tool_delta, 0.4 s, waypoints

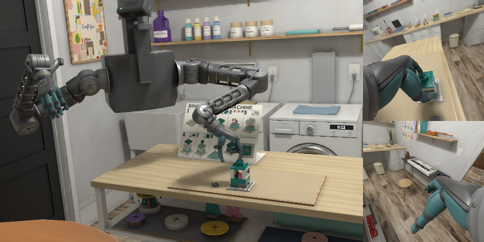R -456 252 1485, 42 91 3, 6 0 -100, 96, tips 15 -12 123, 21 106 124, 4 106 125, -13 107 122. L 168 516 1592, 1 95 -30, -99 5 11, 35, tips 15 -11 124, 17 -80 124, 6 -43 74, -10 -41 66. Base. Camera 645, -1 21 98, 100 7 0

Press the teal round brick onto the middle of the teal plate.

R499498500500500500500 L504501493495498499501t500501500i497496502m500500500r500500499 B500500500
